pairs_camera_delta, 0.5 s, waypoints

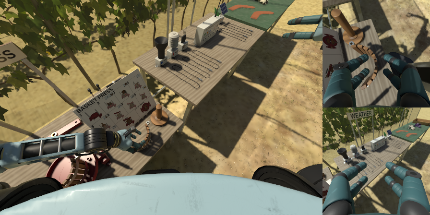R 444 -254 394, -4 -51 86, 100 -4 3, 40, tips 19 -28 131, 19 28 131, -19 28 131, -19 -28 131. L -112 157 596, 50 21 84, 46 76 -46, 32, tips 19 24 132, 19 -24 131, -19 -24 131, -19 24 131. Base. Camera 781, 0 -52 -86

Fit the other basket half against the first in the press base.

R: position x=+0 y=+0 z=+0 grip=-1 thumb thumb_x=+0 thumb_y=+0 thumb_z=-1 index index_x=+0 index_y=+0 index_z=+0 middle middle_x=+0 middle_y=+0 middle_z=+0 ring ring_x=+0 ring_y=+0 ring_z=+0 | L: position x=-3 y=+27 z=+45 rotation rx=-0.1 ry=-0.1 rz=+0.0 grip=+1 thumb thumb_x=+0 thumb_y=+0 thumb_z=+0 index index_x=+0 index_y=+0 index_z=+0 middle middle_x=+0 middle_y=+0 middle_z=+0 ring ring_x=+0 ring_y=+0 ring_z=+0 | base forward=+0 left=+0 turn_left=+0.0
